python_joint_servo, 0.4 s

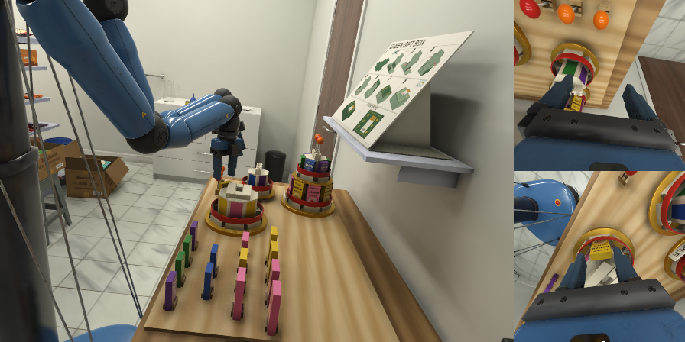R joints -48 31 74 0 -104 103, 440 181 151, 0 0 -100, 82 57 1, 51. L joints 34 14 99 17 -96 -43, 526 434 165, 39 -9 -91, 24 97 0, 92. Torso joints 801. Base. Camera 339 -821 523, 20 92 -33, 98 -17 11
right.servo_j([-0.833, 0.536, 1.285, -0.001, -1.816, 1.799])
right.gripper.move(0.051)
left.servo_j([0.589, 0.243, 1.725, 0.303, -1.671, -0.758])
left.gripper.move(0.092)
torso.move(0.801)
base.move(0.000, 0.000, 0.000)

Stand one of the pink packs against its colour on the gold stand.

right.servo_j([-0.711, 0.409, 1.521, 0.002, -1.921, 1.442])
left.servo_j([0.589, 0.242, 1.726, 0.303, -1.671, -0.758])
